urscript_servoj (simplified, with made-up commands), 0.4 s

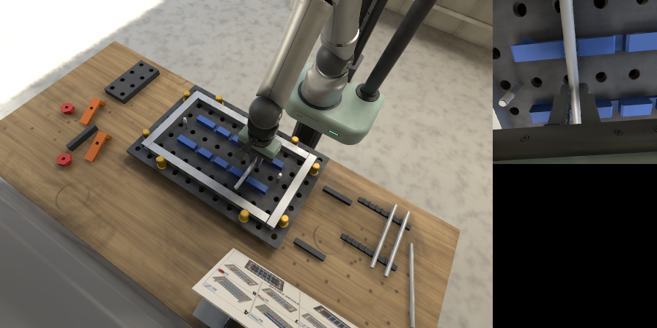R joints 19 17 14 124 -7 39 1, 444 -42 86, 1 0 -100, -2 -100 0, 11. Torso joints 520. Base. Camera 838 110 807, -45 -21 -87, -52 85 7
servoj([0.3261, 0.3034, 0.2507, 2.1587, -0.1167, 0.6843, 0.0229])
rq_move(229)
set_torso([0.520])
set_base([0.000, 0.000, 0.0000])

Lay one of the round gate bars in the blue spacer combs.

servoj([0.3242, 0.3205, 0.2491, 2.1509, -0.1187, 0.6728, 0.0245])
rq_move(255)
set_base([0.000, 0.000, -0.0001])
